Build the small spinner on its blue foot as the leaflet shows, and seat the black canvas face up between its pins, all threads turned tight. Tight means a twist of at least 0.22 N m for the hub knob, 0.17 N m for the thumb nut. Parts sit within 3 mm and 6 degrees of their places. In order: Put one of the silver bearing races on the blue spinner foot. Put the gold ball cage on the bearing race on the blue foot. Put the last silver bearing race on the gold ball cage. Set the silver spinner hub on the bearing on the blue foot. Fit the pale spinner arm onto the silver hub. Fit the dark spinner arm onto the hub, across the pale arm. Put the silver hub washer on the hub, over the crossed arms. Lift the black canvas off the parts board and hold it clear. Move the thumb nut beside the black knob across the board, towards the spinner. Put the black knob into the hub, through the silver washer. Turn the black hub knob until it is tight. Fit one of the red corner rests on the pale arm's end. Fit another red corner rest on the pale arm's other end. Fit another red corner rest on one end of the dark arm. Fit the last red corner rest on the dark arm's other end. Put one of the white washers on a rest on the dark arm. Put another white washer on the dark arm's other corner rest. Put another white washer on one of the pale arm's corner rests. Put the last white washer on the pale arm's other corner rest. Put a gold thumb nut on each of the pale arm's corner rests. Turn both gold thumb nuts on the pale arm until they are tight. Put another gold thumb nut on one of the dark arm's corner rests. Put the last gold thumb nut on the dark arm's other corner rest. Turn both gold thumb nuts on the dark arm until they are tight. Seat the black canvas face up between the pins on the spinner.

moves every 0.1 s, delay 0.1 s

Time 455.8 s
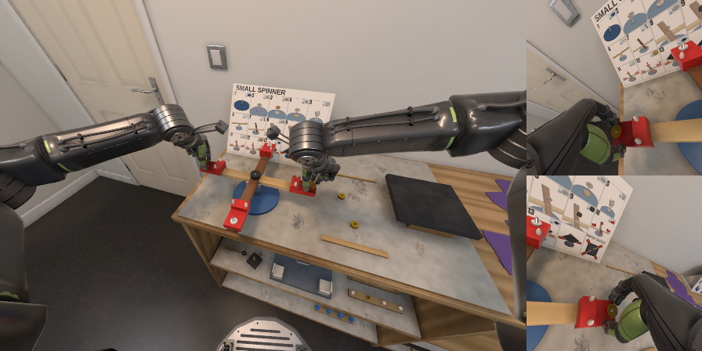C544 R536595341500600499565501576033t515523624i524571626m506571626r490541561l479539556e587526297 L449594365501600501515501401032t515477625i523429626m506430625r490460566l479461560e391548294 E503544

R501499499501453500500r500500502
R501499499501454500500r500500502
R501499499500456500500r500500502l500500501 L500499499
R501498499500463501500r500500502e524509481
R501499499501478501500r500500502
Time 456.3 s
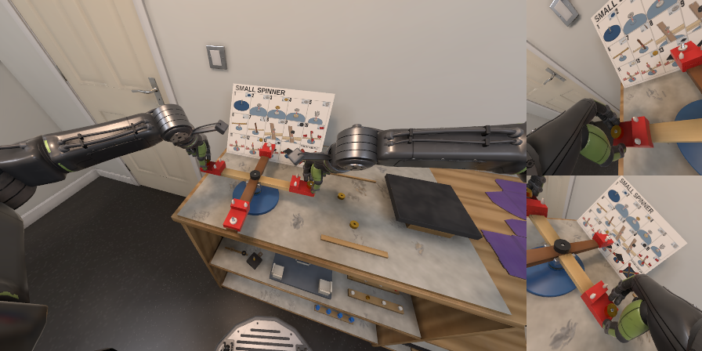C544 R535595341500600500486500599033t515523624i524571626m507571626r490541564l479539559e606530285 L449594366501600501515501401032t515477625i523429626m506430625r490460566l479461560e391548294 E503544

R500499499501493500500
R499499499500499500500
hold
Rt500505500i500494500m500494500
R501499498
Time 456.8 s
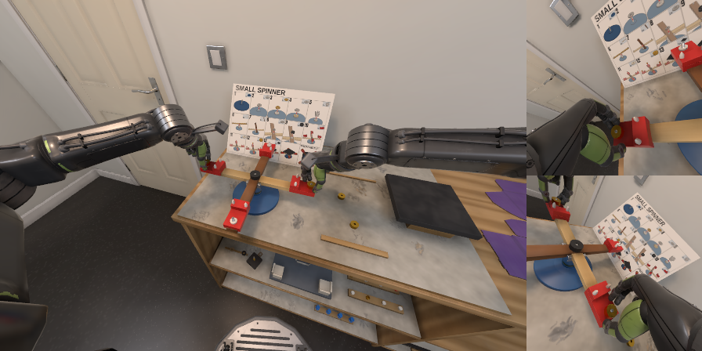C544 R536595341499600500473500596032t515523624i524570626m507571626r490541566l479539559e610531282 L449594366501600501515501401032t515477625i523429626m506430625r490460566l479461560e391548294 E503544

Rt500505500i500493500m500494500
R501499498t500505500i500493500m500494500
R500499498500501500500t500504500i500493500m500494500
R500499499500505500500t500501500i500498499m500498499
R500499499500509500500t501510497i499495498m499495497r500500499l500500499
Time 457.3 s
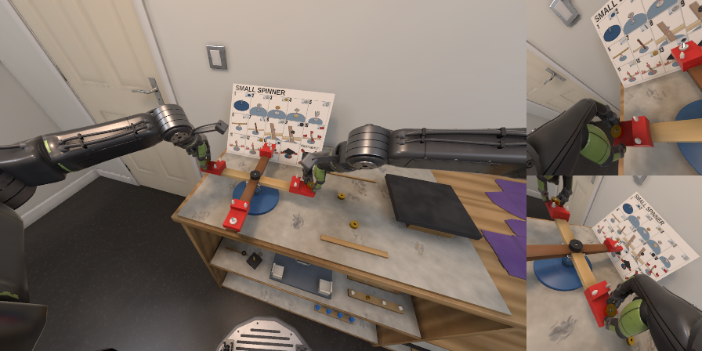C544 R536595340499600500475500597019t515528625i524561626m507563627r490541566l479539559e610531282 L449594365501600501515501401032t515477625i523429626m506430625r490460566l479461560e391548294 E503544

R500499498500515500500t502519493i498491496m499491495r500500497l501500497 Li501501500
R500499499500520500500t503524491i498488496m499488495
R500499499500525500500r500500497l501501497
R501499499500528500500r500500497l501501497e478491515
R501499499500529500500t507521493m499488495
